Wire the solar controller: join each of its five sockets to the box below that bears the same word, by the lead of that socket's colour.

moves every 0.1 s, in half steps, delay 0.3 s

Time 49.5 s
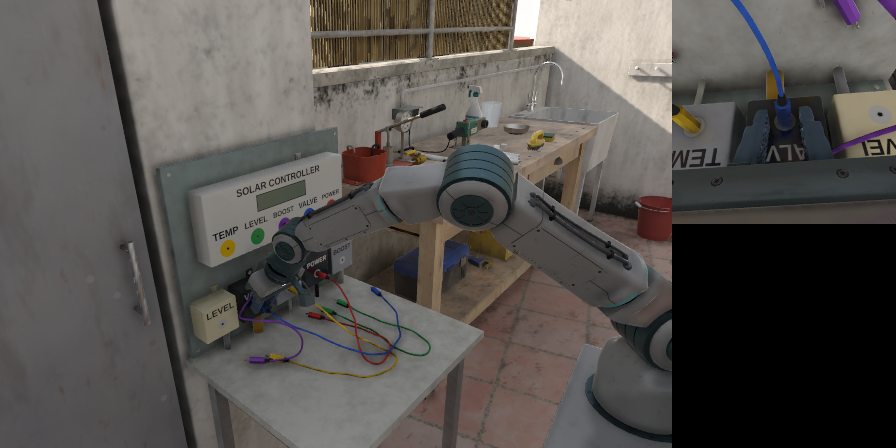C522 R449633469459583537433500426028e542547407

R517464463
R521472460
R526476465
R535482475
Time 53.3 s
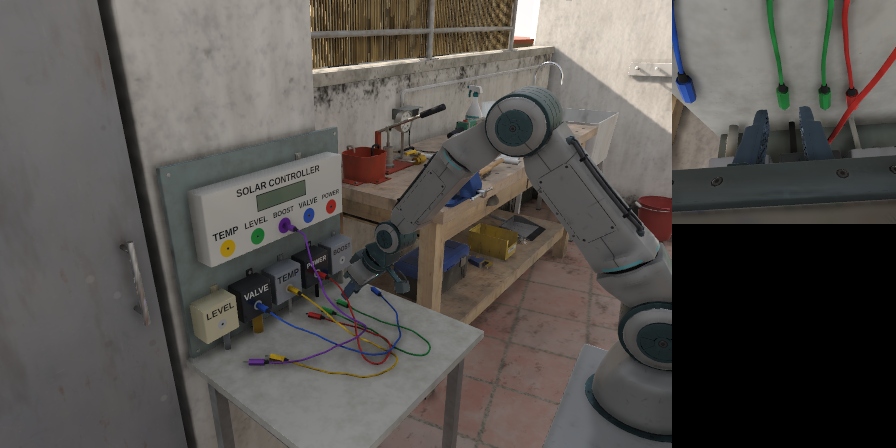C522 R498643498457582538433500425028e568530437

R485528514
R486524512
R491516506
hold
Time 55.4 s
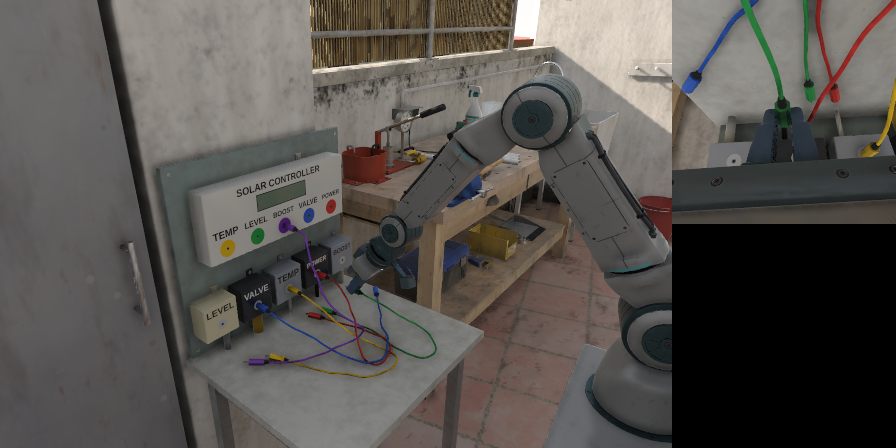C522 R500636491457582538433500425012e571525429

R502464452
R500462451
R496466452
R493472454
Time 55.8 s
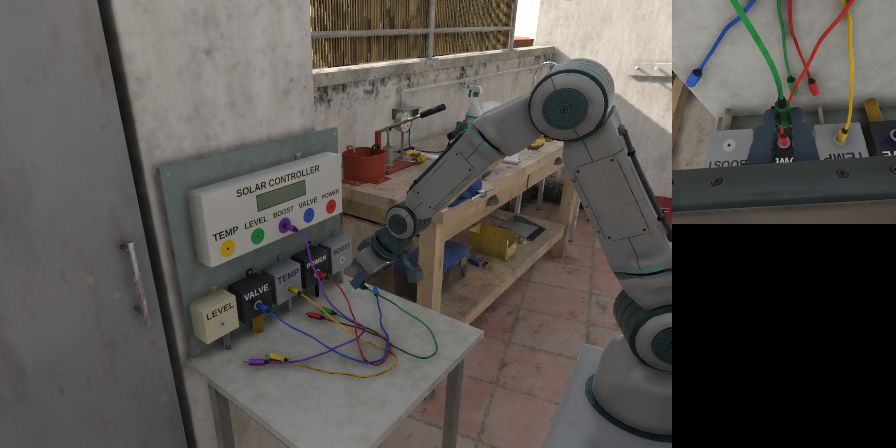C522 R502628482457582538433500425012e577519419

R488474452
R486472446
R482476447500500498500
R480480452
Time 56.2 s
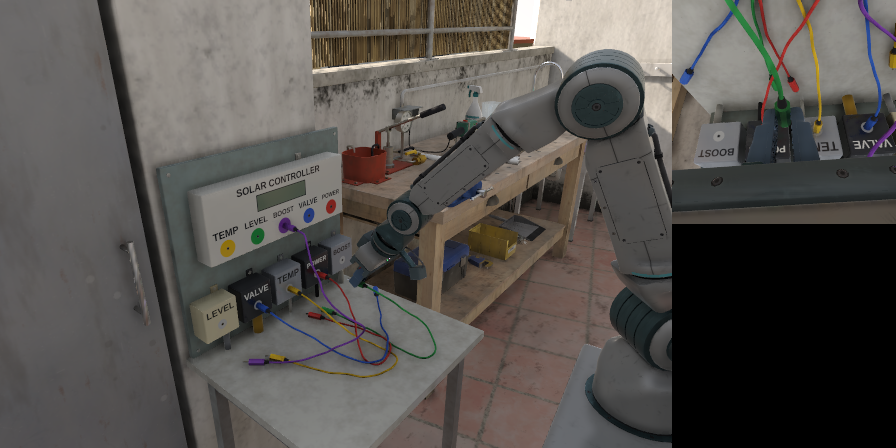C522 R501620472457582538434500425012e580516408

R476484454
R473486451
R471488450
R465490451
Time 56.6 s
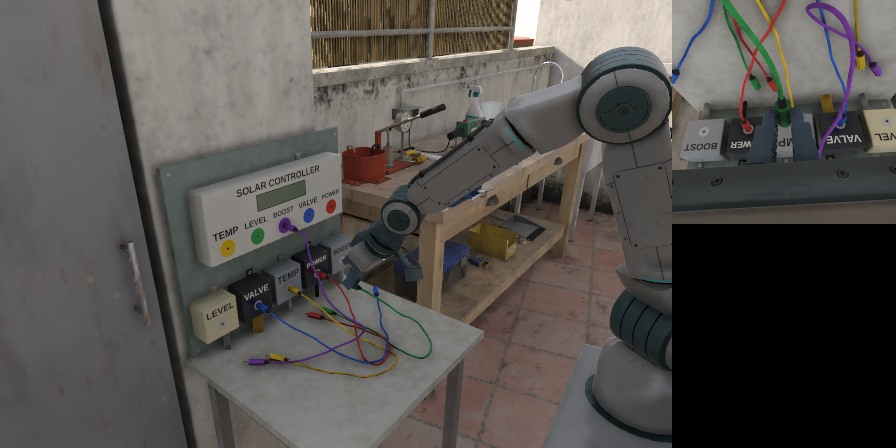C522 R498615461458582538434500425012e582516399

R464494457
R464496462
R460500463498502500500
R456502464
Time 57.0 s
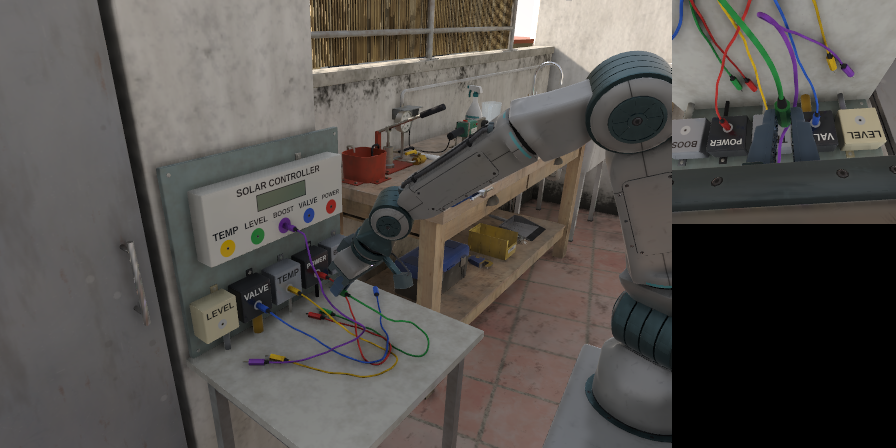C522 R490612449458582538434500425012e581517392

R450506467
R449508471
R451512477
R450514484
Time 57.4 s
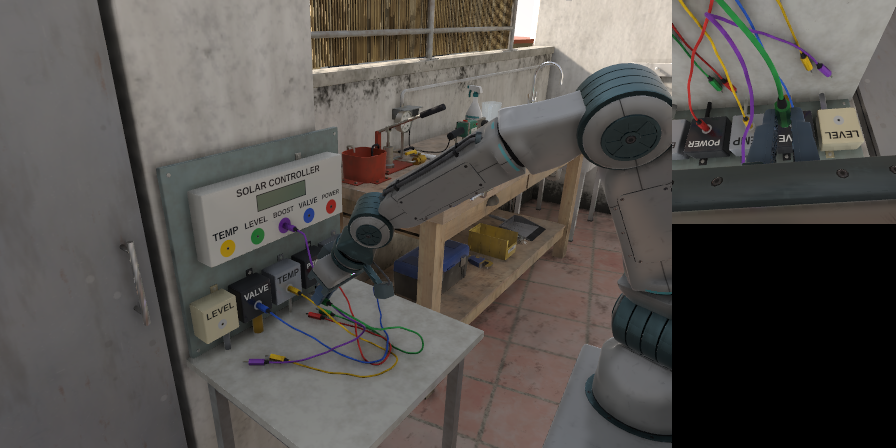C522 R483612442458583538433500426012e576520387

R447516487e456534488
R445520493e452538491
R444522498
R447522503
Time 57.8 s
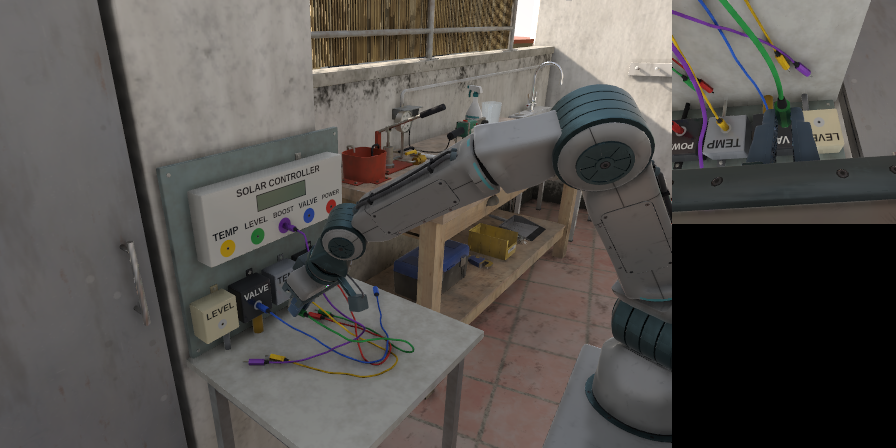C522 R471615436458583537433500426012e568525384

R449524509500500500500
R448526513
R447528520
R445530526
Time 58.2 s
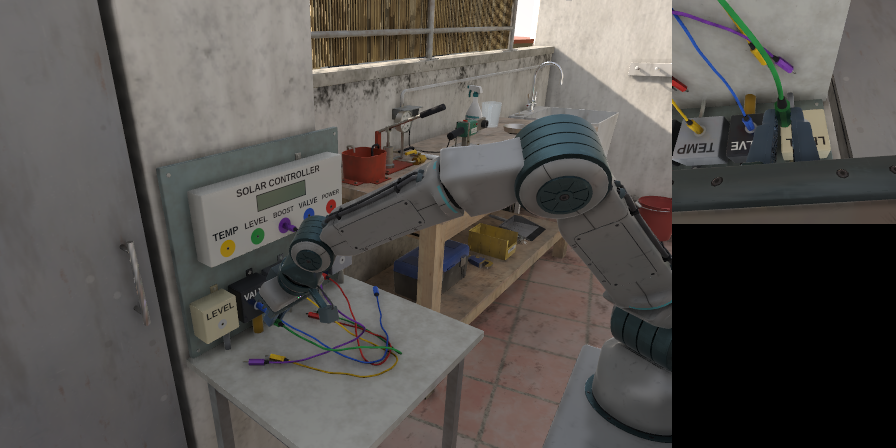C522 R460619436458583537433500426012e558533383

R444534533
R445534535
R454528530
R469520522
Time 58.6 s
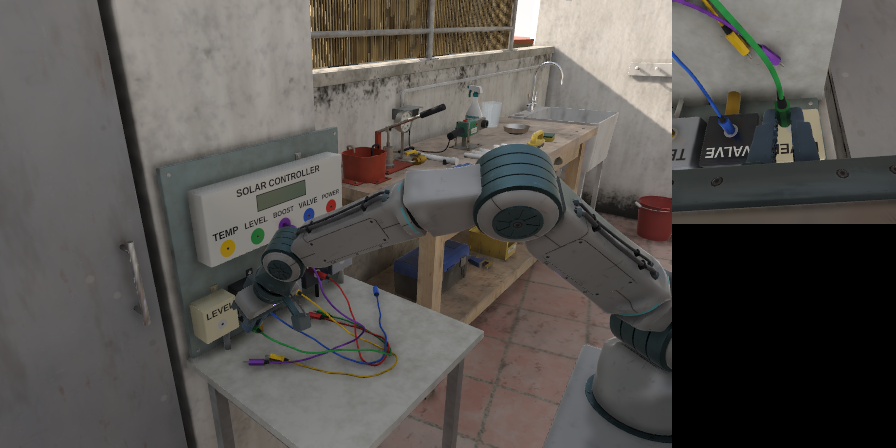C522 R449625440459583538433500426012e548543387

R483510513
hold
hold
hold
